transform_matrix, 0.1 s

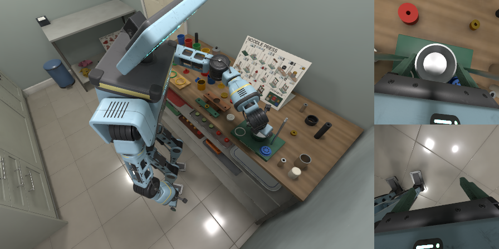R 118 -301 393, 0 0 -100, -2 -100 0, 110. L 595 -18 933, 33 36 -87, 72 -69 -1, 95. Base. Camera 343 -585 1716, -14 58 -80, 99 14 -8
right matrix: 1.000 -0.016 0.003 0.118 -0.016 -1.000 0.002 -0.301 0.003 -0.002 -1.000 0.393; gripper: 0.110
left matrix: 0.605 0.724 0.332 0.595 0.629 -0.690 0.359 -0.018 0.489 -0.009 -0.872 0.933; gripper: 0.095
base: 0.000 0.000 0.000

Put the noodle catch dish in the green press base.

left matrix: 0.605 0.724 0.330 0.594 0.630 -0.690 0.357 -0.017 0.486 -0.008 -0.874 0.925; gripper: 0.093
